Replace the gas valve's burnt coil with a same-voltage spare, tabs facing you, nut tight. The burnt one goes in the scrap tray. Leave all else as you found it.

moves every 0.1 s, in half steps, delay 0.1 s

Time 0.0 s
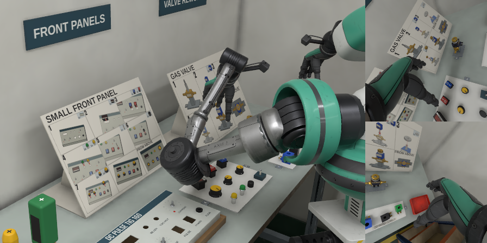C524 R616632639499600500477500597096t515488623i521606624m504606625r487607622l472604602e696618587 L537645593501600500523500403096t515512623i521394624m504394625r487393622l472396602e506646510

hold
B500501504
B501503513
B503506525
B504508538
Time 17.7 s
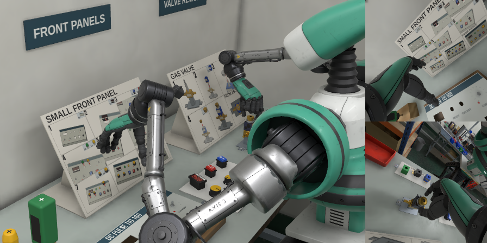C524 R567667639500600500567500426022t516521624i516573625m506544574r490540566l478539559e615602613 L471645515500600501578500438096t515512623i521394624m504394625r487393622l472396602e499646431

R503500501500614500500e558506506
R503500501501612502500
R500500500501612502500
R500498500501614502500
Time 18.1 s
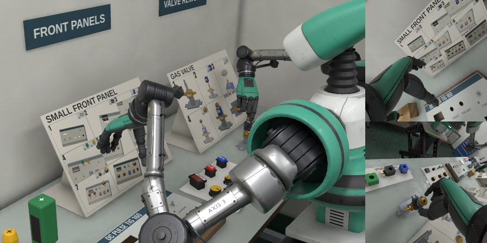C524 R567667639501600500482500402022t516521624i516573625m506544574r490540566l478539559e630605614 L471645515501600501578500438096t515512623i521394624m504394625r487393622l472396602e498646431

R503498501501614502500
R503498501501612502500
R502500499502612503500
R500498500502610503500
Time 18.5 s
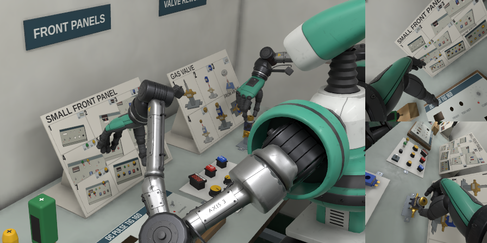C524 R567667640501600499422500437022t516521624i516573625m506544574r490540566l478539559e647606611 L471645515500600501578500438096t515512623i521394624m504394625r487393622l472396602e498646431

R501496497502576503500
R499496498502534503500
R499500498
hold
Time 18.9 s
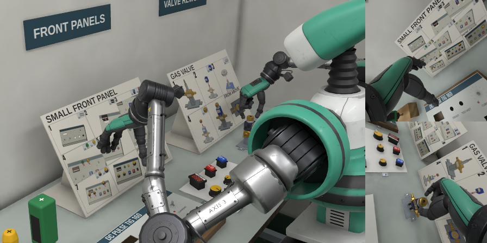C524 R567667640500600499402500478022t516521624i516573625m506544574r490540566l478539559e660608606 L471645515500600501578500438096t515512623i521394624m504394625r487393622l472396602e498646431

R500500500500498500500t499502500
Rt499508500i499494500
R502500499500498500500t500505500i500490500
Rt500505500
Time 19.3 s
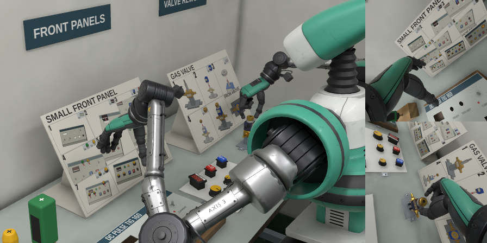C524 R567667640500600499403499477017t515525625i515570625m507544574r490540566l478539559e660608606 L471645515500600501578500438096t515512623i521394624m504394625r487393622l472396602e498646431

R500500500500500500500t500505500i500496500
Ri500501500
Rt501505499i501495499
Rt501512496i502487496m500500497r500500497l501501498
Rt502519493i503481493
Rm500500497r500500497l501501497
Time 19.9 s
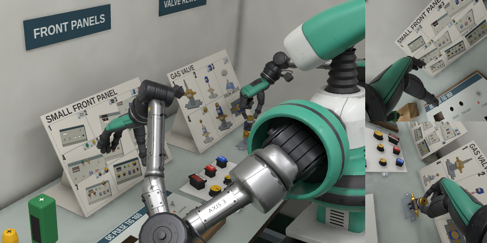C524 R567667640500600499403500477010t515529624i516563625m507544573r490540565l479539558e661608606 L471645515500600501578500438096t515512623i521394624m504394625r487393622l472396602e498646431

R499498498500496500500t502520494i503482494m500500497r500500497
R501500497500464500500m500500497r500500497l500500498
R501502497499422498500m500500497r500500497l500500498
R501502497499394498500t502519494m500500497r500500497l500500498e407482535
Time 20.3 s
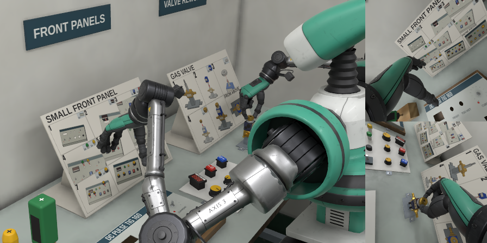C524 R567667640500600500408500461009t515529624i517563625m507544569r490540561l479540556e659608607 L471644515500600501578500438096t515512623i521394624m504394625r487393622l472396602e498646431

R499502498497386499500
R501500497498386501500m500500497r500501497l500501498
R501500497500386500500
R502500499501386497500m500500497l500501498
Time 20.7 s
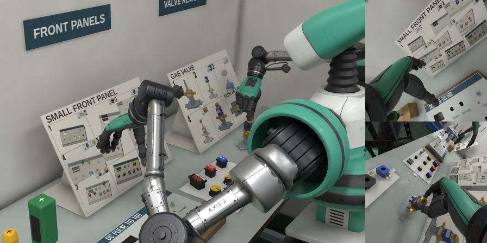C524 R567667639499600500474499403009t515529624i517563625m507544565r490540558l478541553e633606614 L471645515500600501578500438096t515512623i521394624m504394625r487393622l472396602e499646431

R502500499501386497500
R502500499501386497500m500501498r500501499l500501499e422492496
R503500501501386497500
R503500501501386497500
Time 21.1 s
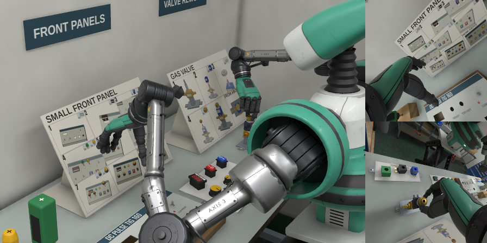C524 R567667639499600499543500410009t515529624i517563625m507544563r490541557l478542551e620605614 L471645515500600501578500438096t515512623i521394624m504394625r487393622l472396602e499646431

R501500502502386499500t502519494r500502499
R501500502502386499500e498474497
R502500503502386499500
R502500503500386500500
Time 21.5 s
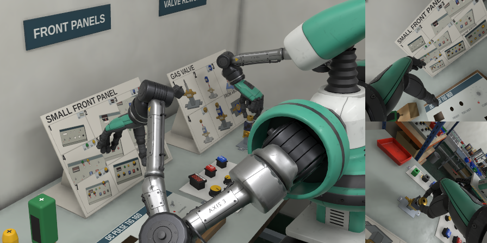C524 R567667639500600499598500479010t516529624i517563625m507545563r490543556l478542551e616600613 L471644515500600501578500438096t515512623i521394624m504394625r487393622l472396602e499646431

R501500504500388500500
R499500503500388500500
R499500503500386500500e566484500
R499500503500386500500
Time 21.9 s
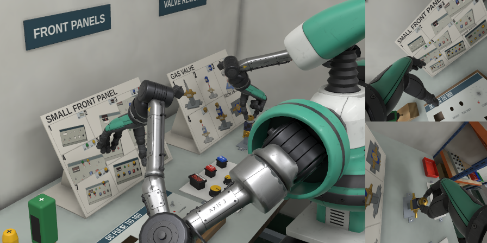C524 R568668639500600499588500548010t515530624i517563625m507545563r490543556l478542551e623598613 L471645515500600501578500438096t515512623i521394624m504394625r487393622l472396602e499646431

R498500501500388500500t504518494i502481493
R498500501498388501500
R498500501499388503500
R497500499499386503500
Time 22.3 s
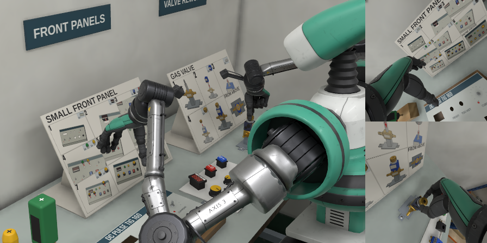C524 R568667639500600499515501599010t515529624i516563625m507545563r490543556l478542551e647600611 L471645515500600501578500438096t515512623i521394624m504394625r487393622l472396602e498646431

R497500499500386500500
R497500499500390500500
R497500499498394501500
R497500499499422503500
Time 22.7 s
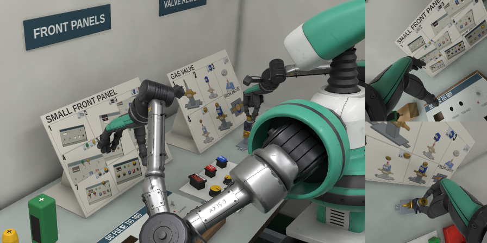C524 R567667639501600499440501580010t516529624i516563625m507545563r490543556l478542551e665609603 L471645515500600501578500438096t515512623i521394624m504394625r487393622l472396602e499646431

R498500501501462504500
hold
R499500498500500500500
hold
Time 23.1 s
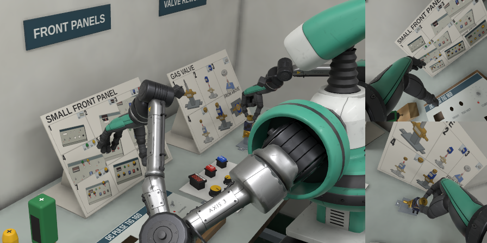C524 R567667640499600500428500569010t516528624i516562625m507545562r490543556l478542551e668611602 L471645515500600501578500438096t515512623i521394624m504394625r487393622l472396602e498646431

Ri502483494
Rt501509498i501492498
Rt500499500i501500500
R499500498499500498500i500501500
Rt500498500i500501500
R500500500500526500500i500502500
R500500500500566500500t500497500i500503500
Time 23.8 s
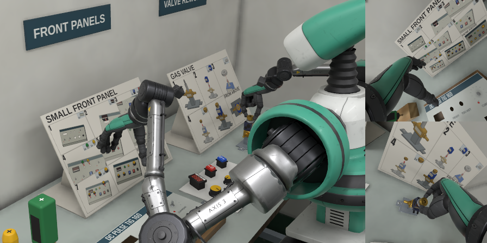C524 R567667639500600499429500570014t515526624i515565625m507545562r490543556l478542551e667610602 L471645515500600501578500438096t515512623i521394624m504394625r487393622l472396602e499646431

R502500499500596500500t500495500i500506500m500499505r500499502l500500502
R500498500502610499500i500506500m500498507r500498506l501498505
R500500500502614499500m500498508r500498504l500499503
R498498501503614498500m500500506r500497504l501498505
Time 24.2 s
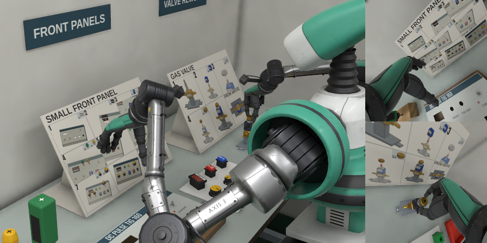C524 R567667639499600499488501599020t515522624i515571625m507543568r490541560l478541554e653604609 L471645515500600501578500438096t515512623i521394624m504394625r487393622l472396602e498646431

R500500500501614497500m499501505r500498503
R500498500501614497500r500499503e390480520
R502498499501616497500r500500502l500500502
R502498499501616497500m500500501r500500502
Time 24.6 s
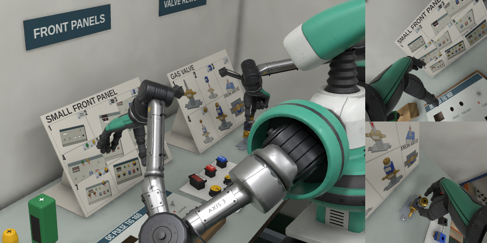C524 R567668639498600500564501577022t515521624i516572625m506544574r490539563l479539558e632601614 L471645515500600501578500438096t515512623i521394624m504394625r487393622l472396602e498646431

R499498498501614497500e420496500
R499500498501614497500r500501501e426490495
R499498498501614497500r500501501e441490492
R502500499500612500500
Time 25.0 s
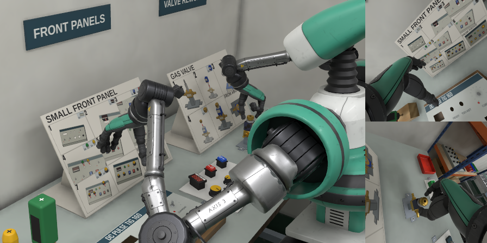C524 R567667639499600500599501516022t515521624i516572625m506543574r490539565l478539559e620600613 L471644515500600501578500438096t515512623i521394624m504394625r487393622l472396602e499646431

R500498500500612500500
R500498500500612500500
R500498500500612500500e508514502
R501500502501612502500
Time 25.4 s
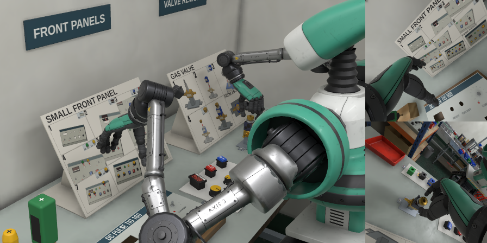C524 R567667639500600500579500439022t515521624i516572625m506543574r490540566l478539559e615603613 L471645515500600501578500438096t515512623i521394624m504394625r487393622l472396602e499646431

R503500501501614502500
R503500501501614502500
R502500499501612502500
R501500502501612502500
